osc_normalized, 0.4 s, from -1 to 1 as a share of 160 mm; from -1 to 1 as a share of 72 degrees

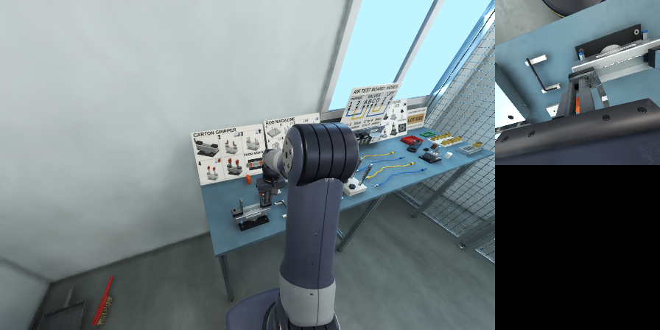R 482 -67 968, 0 0 -100, -10 100 0, 9. Base. Camera 25 135 1550, 76 -17 -62, -22 -98 0

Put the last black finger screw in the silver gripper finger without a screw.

[0.000, 0.000, 0.000, 0.004, 0.000, 0.164, 0.59, 0.000, 0.000, 0.000]
